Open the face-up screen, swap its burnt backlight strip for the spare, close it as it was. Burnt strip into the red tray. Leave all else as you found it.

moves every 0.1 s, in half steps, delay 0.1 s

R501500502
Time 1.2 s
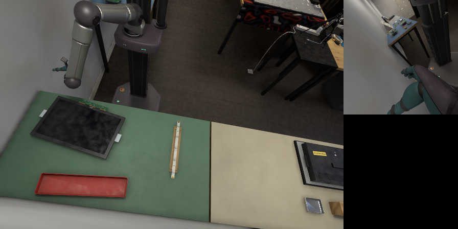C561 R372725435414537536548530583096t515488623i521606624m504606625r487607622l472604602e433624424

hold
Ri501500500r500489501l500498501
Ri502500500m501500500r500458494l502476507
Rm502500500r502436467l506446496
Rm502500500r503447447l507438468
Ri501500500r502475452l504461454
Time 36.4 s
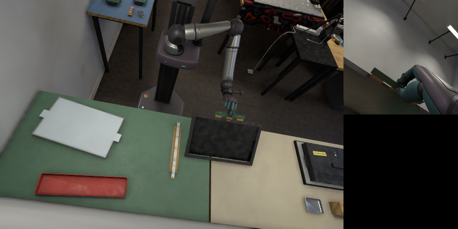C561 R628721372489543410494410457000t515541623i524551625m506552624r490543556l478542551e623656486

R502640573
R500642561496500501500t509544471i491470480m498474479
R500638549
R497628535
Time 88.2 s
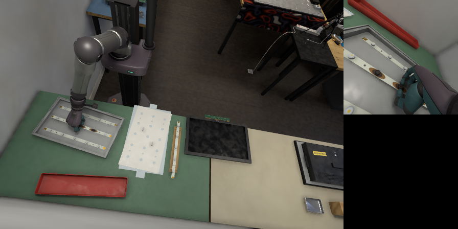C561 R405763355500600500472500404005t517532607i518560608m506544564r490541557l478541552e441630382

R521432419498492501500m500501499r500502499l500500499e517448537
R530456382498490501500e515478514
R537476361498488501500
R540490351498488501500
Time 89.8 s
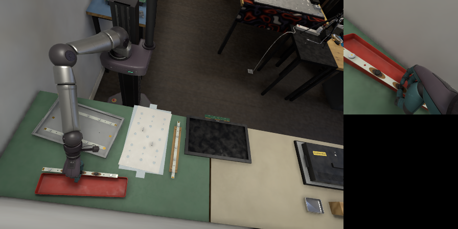C561 R423752283499600497493497400006t517532607i518560608m506545563r490543556l478542551e412649384

R515498451
R508498474
hold
hold
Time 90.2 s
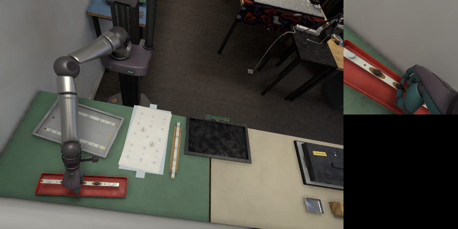C561 R426752273500600497497497400006t517532607i518560608m506545563r490543556l478542551e413660380

hold
hold
hold
R497520497
R495542491500502500500
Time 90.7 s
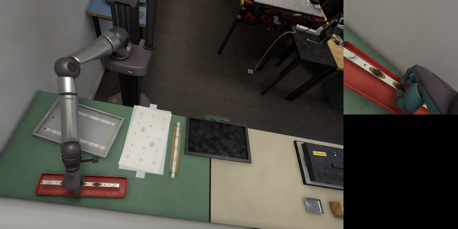C561 R426752272500600496497496400006t517532607i518560608m506545563r490543556l478542551e413661380

R494560489
R495564491
R497558497
R498550501t501508496i501492496
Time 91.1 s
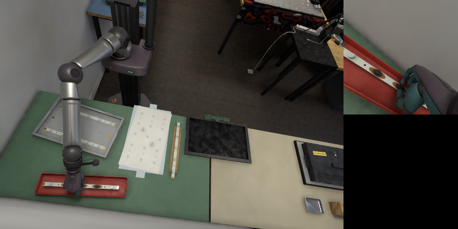C561 R425760270500600497496497400006t517532607i518560608m506545563r490543556l478542551e415667378

R499534503t500503499i500497499
R499520503t500499500i500501500
Rt500497500i500503500
Rt500496500i500504500
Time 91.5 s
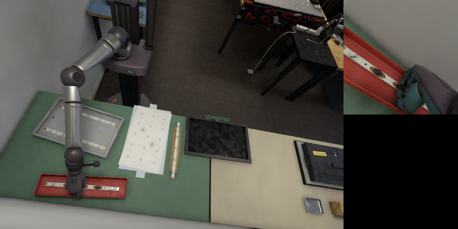C561 R425765270500600496496496400006t518532607i518560608m506545563r490543556l478542551e416672377

hold
hold
Rt499496500i499505501
Rt499495500i499506501
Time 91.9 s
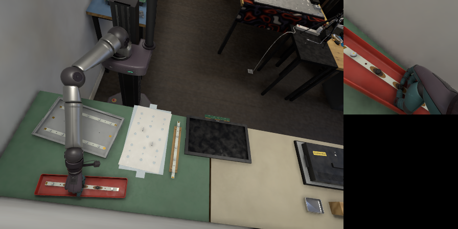C561 R425765270500600496496496400007t518531606i518560607m506545563r490543556l478542551e416672377

Ri499507501
R501504504t499494501i499508501
R501502504
R501494504t499493502i499509502
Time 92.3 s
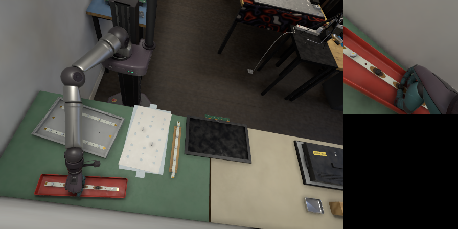C561 R425765270500600496496496400007t518531606i518561606m506545563r490543556l478542551e416672377

R501474504t499492501e493486504
R505450509t499488501i499514502m500499502r500499502l500499501e490462508
R524426526t499487501i499514502m500499506r500498504l500499504e491422516
R547412545t499489501i499511501m500498507r500496505l501498506
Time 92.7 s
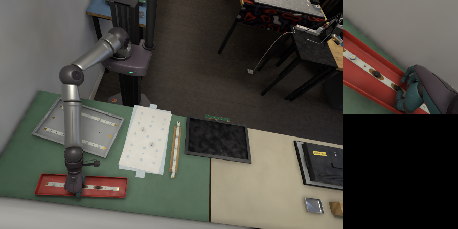C561 R425762270500600496496496400016t517526606i517569608m506544563r490543557l478541551e415670378

R578418567500494500500t500498500i499500500m500499507r500498506
R599432580499488498500t500505499i500494499m500500506r500500504l501500502
R617456583497476497500t501507499i501493499r500501503l500500502
R626474579496466495500r500500502
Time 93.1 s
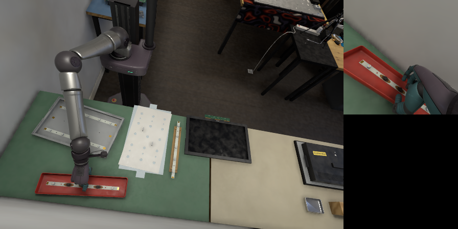C561 R437750279500600495499495400021t517521606i517572608m506543572r490540563l479540556e417652380

R635488574496456495500i500498500m500500501r500500502l500500502e517456511
R638496569494450494500m500500501r500500502e503480508
R641500566494446494500l501500501e489502504
R641500566494444494500e480516503
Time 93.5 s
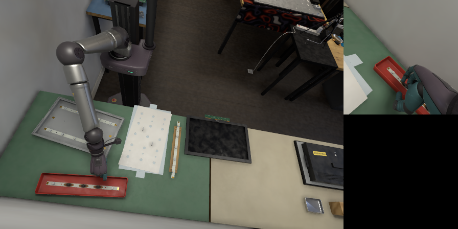C561 R457748290504600493521492403016t517525606i517569608m506543574r490540565l478540558e422641382

R643500565494444494500e470532500
R642502564493444492500l500499501e461552496
R640502564493446492500e456570494
R640502564493446492500e456590490
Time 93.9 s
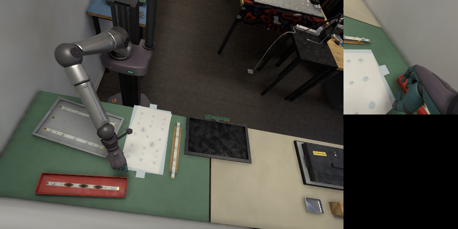C561 R479748299509599491548488413016t517525606i517569608m506544574r490540566l479539559e419643383

R640500564491446492500e462602488
R640498562491446492500e475610483
R640498562491444492500
R640500562493444492500
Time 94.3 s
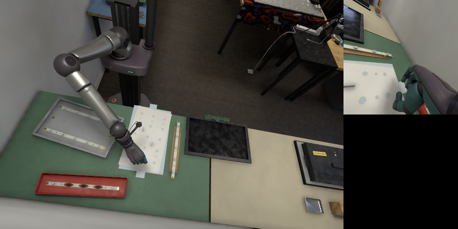C561 R500749308515598491570483431016t517525606i517569608m506544574r490540566l479539560e414656381

R640500562493444492500
R641500562493446492500
R641500562491446492500
R640502562491446492500e566600476
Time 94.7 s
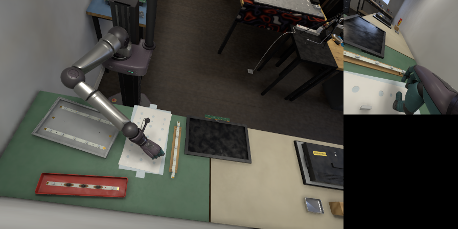C561 R522749317521598493586478454016t517525606i517569608m506544574r490540566l479539560e416673377

R630502559494448494500e569594481
R617500553494452494500
R593500544496462495500
R570500533496472495500
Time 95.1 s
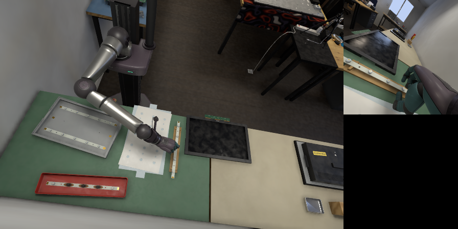C561 R542749325525597495594474479016t517525606i517569608m506544574r490540566l479539560e426687374

R543500521497484497500
R521498512
hold
hold
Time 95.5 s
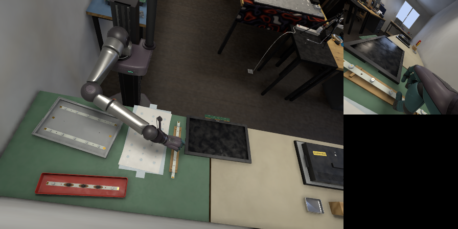C561 R549749329527596496596473489016t517525606i517569608m506544574r490540566l479539560e432691373

hold
R503506503501500508500
R507516502501498516500
R513530502503498528500
R515542501506500536500
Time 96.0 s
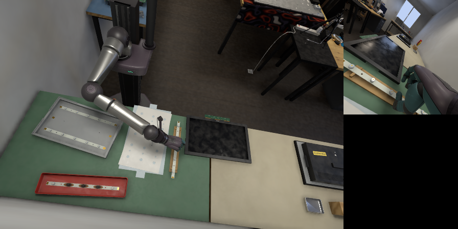C561 R550750329524597497596475489016t517525606i517569608m506544574r490540566l479539560e434690372

R516550499505500539500
R513554500503500535500e578482488
R508552499502500525500e558502495
R504546501
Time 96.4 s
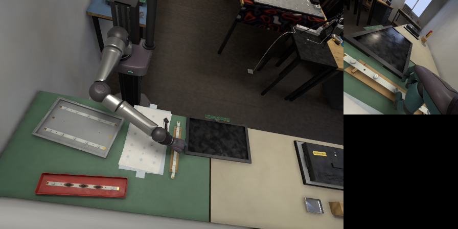C561 R552758329506600500599494489016t517525606i517569608m506544574r490540566l479539560e446684369

R501532502
hold
hold
Rt500505501i501495500
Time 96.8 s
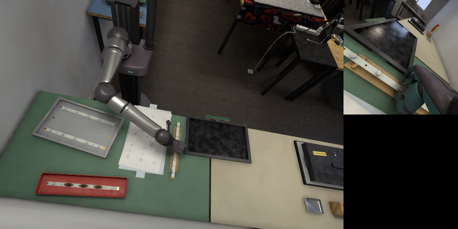C561 R552764328500600500599500489016t517525606i517569608m506544574r490540566l479539560e450686369

hold
Rt500504500i501495500
Rt500502500i500495500
Ri500495500
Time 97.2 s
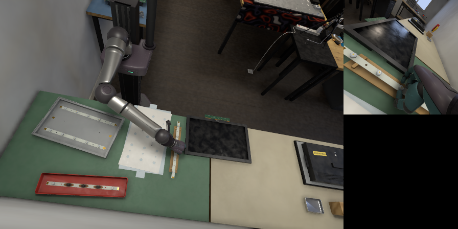C561 R552764328500600500599500489009t517530607i518564608m506544574r490540566l479539560e450686369

Rt500501500i500495500
Rt500503500i501495500
Rt500504500i501495500
Rt500501499i500498499
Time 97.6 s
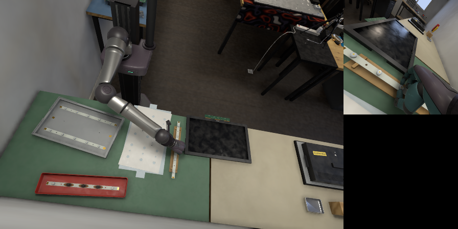C561 R552764328500600500599500489006t517531607i518560608m506544574r490540566l479539560e450686369

Rt501505496i501494496m500500498r500500498l500501498
Rt501509494i502491493m500500497r500500497l501500497
Rt501510495i502490494m500500497l501501497
Rt501511495i502488494m500500497r500500497l501501497
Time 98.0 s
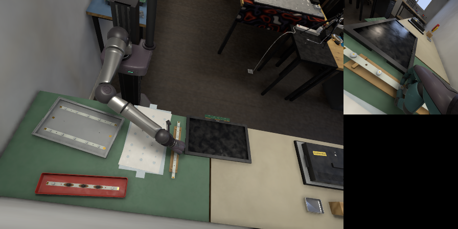C561 R552764328500600500599500489005t518531607i519560608m506544572r490540564l479539558e450686369

Rm500500497r500500497
Rt500509496i502490495m500500497l500500498
Rt500505497i501494496m500500497r500500497l500500498
Rt500504498i501495498m500500497r500501498l500501498
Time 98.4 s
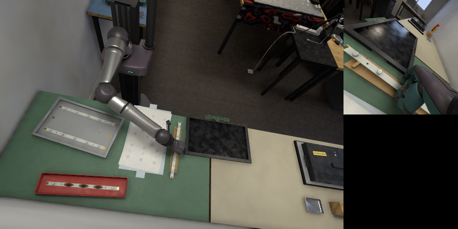C561 R552764328500600500599500489004t518532607i518559608m506544569r490540561l479540555e450686369

Ri501495497m500500499r500501499l500501500
hold
R499496503m500500502r500500502l500499502
R497480503t499503498
R495460504
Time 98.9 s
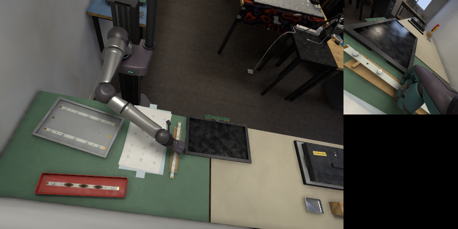C561 R552764328500600500599500489004t518532607i518559608m506544568r490541560l478540555e450686369

R484432503500504500500
R468416507500510500500
R431428513500524500500e426424506
R393454522500536500500e395414519
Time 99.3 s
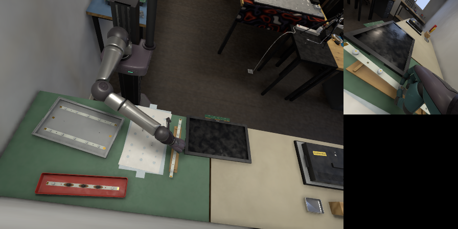C561 R550755329500600500599500486004t518532607i518559608m506544568r490541561l478540555e447680369

R364480528500546500500e383406529
R350492530500550500500e388398538
R346496531500552500500
R344500532502552499500
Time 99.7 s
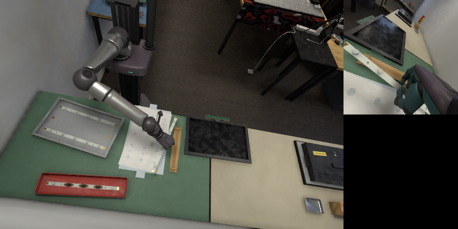C561 R531751332500600499593500464004t518532607i518559608m506544568r490541561l478540555e431666372

R344500532502552499500e435382558
R342500533502552499500e430410562
R344498532502552499500e408450565
R344498532502552499500
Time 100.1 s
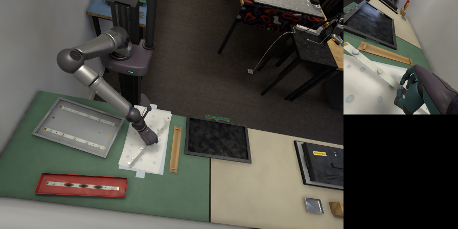C561 R507751336500600499580500440004t518532607i518559608m506544568r490541561l478540555e420648380

R346498531502552499500
R346498531500552500500
R348498531500554500500
R347500529500554500500
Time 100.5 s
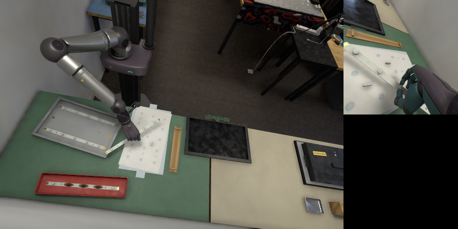C561 R483751341500600500561500421004t518532607i518559608m506544568r490541561l478540555e402647392

R347498529500552500500
R345500530500552500500
R345498530501552502500
R345500530501552502500
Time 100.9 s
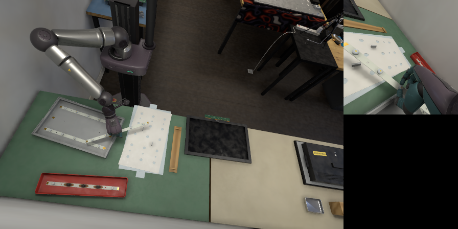C561 R460751345501600500537500407004t518532607i518559608m506544568r490541561l478540555e386651408

R347500529501552502500
R347500529500552500500
R348500531500552500500
R348498531500552500500
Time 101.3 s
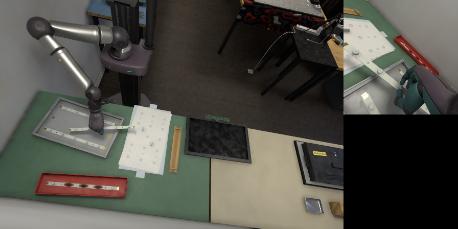C561 R437751349501600500510500401004t518532607i518559608m506544568r490541561l478540555e377651424

R348500531501552502500
R353506529501550502500
R377528525501542502500
R409552518500532500500
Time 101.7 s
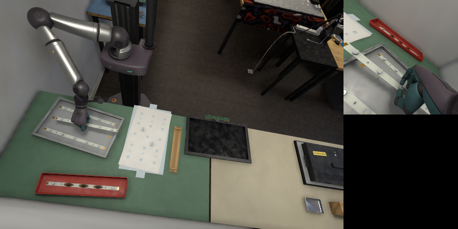C561 R414751353501600500484500401004t518532607i518559608m506544568r490541561l478540555e372651439

R445562512
R475558506
R491540503
hold
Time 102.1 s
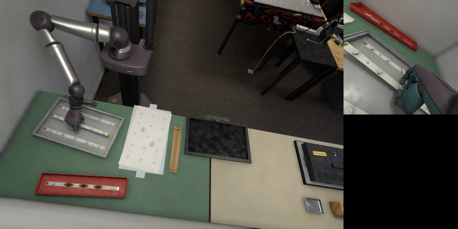C561 R404760355501600500473500404004t518532607i518559608m506544568r490541561l478540555e370658445

hold
R503502501499500503500
hold
hold
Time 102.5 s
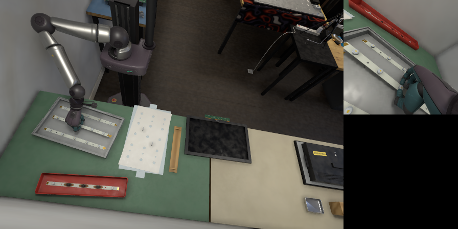C561 R404762355500600500473500404004t518532607i518559608m506544568r490541561l478540555e369661444

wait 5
R503498501
hold
hold
R503502501501498502500
R503508501502494506500
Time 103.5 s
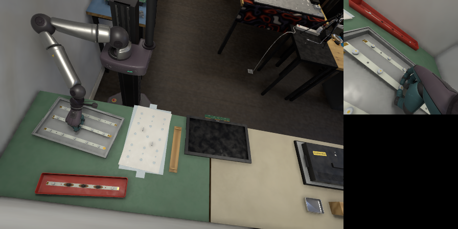C561 R404762355500600500473500404004t518532607i518559608m506544568r490541561l478540555e369662444

R503514501503492508500
R503518501503492508500
R502514499
R501510497
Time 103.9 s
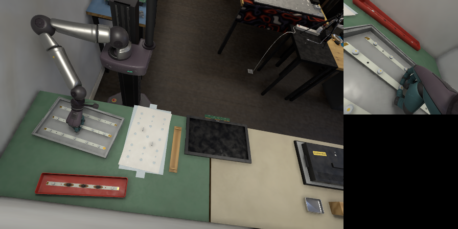C561 R404764355497600501476500403004t518532607i518559608m506544568r490541561l478540555e369663443

hold
R499502498
hold
hold
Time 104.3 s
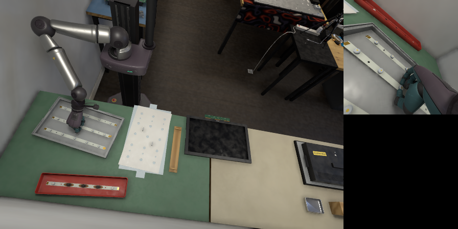C561 R404765354496600501477500403004t518532607i518559608m506544568r490541561l478540555e369663442

R501500504
R503500508
R503500509
R504498511
R503500509
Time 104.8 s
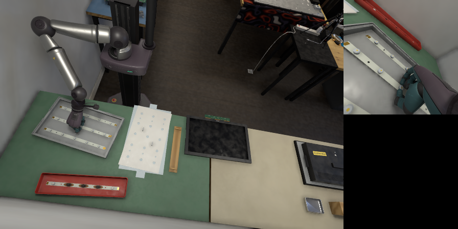C561 R404765354496600501477500403004t518532607i518559608m506544568r490541561l478540555e369664442

R503498508
R501500504
hold
R499500498
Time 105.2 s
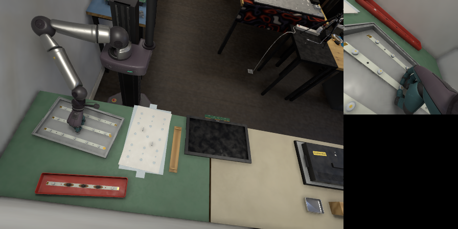C561 R405765355496600501477500403004t517532607i518559608m506544568r490541561l478540555e369664443

R500500494
hold
R499502496
R500502500
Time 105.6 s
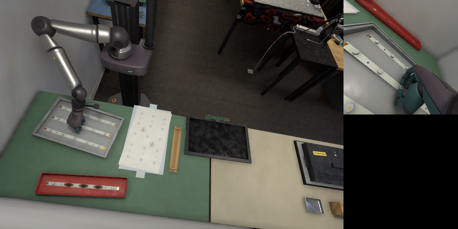C561 R404766355496600501477500403004t518532607i518559608m506544568r490541561l478540555e369664442

hold
R501502504
R501502504
R501502504
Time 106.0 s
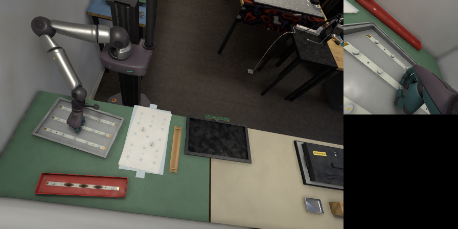C561 R404766354496600501477500403004t518532607i518559608m506544568r490541561l478540555e369664442

hold
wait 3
Rt500501499i501497499
Rt501500500i500499500
Rt500498500i500502500
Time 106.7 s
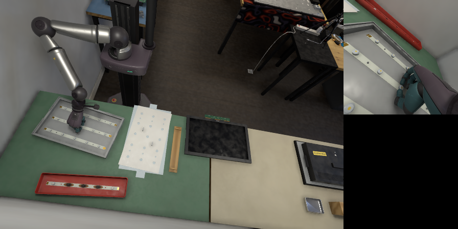C561 R404766355496600501477500403004t518532607i518559608m506544568r490541561l478540555e369665442

Rt500495502i499505500
Rt499492500i499509500m500500502r500500501l500500501
Ri498510500m500500504r500500502l500500502
Rt499494499i499508499m500500504r500499503l501499502
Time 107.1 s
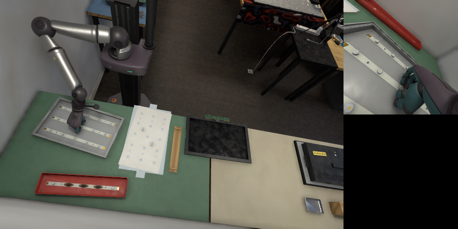C561 R404766355496600501477500403010t518529608i518563608m506544569r490541561l478540556e369665442

Rt500499499m500500503r500499503l501499503
R503488501t500502499m500500502l500500502
R503466501498500501500i500498501r500500502
R502448506490502501500t500502500i500497501m500500501l500500501
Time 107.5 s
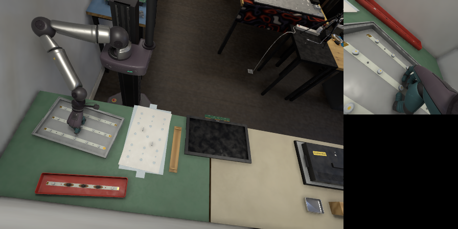C561 R404766355496600501477500403018t517524606i517571607m506544573r491540565l479539559e369664442

R504438511478502503500
R504440518467504503500i500498500
R505444520461504503500
R506454517463504502500e494596614
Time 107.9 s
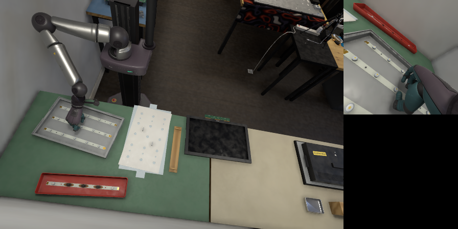C561 R405758356495600493476492403015t517526606i517568608m506543574r491540566l479539560e368663449

R506464513469504502500e505634614
R503474509477504501500e513636601
Re515604569
hold
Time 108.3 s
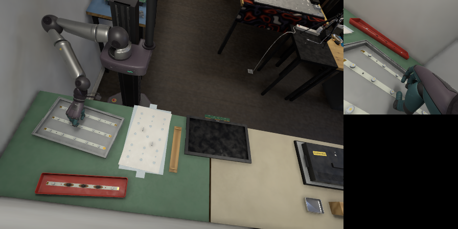C561 R405752357494597476474475407014t517526606i517568608m506543574r491540566l479539560e368680466

R501496502
hold
hold
hold
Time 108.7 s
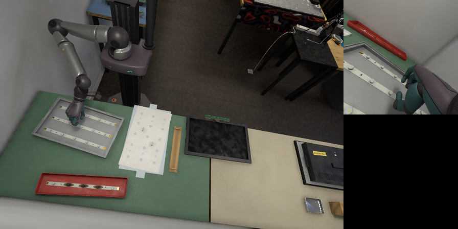C561 R405751357493596474474473407014t517526606i517568608m506543574r491540566l479539560e369687471

hold
Rt500498504i499504506
Rt501488514i498515515
Rt500474517i498529516
Rt500467513i499532509
Rt498473504
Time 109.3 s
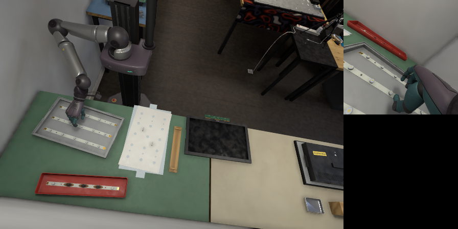C561 R405751357493596474474473407033t518515619i515583623m506544574r491540566l479539560e369687471

Rt498485499i501509499
hold
hold
R521492495t499506501i499495501
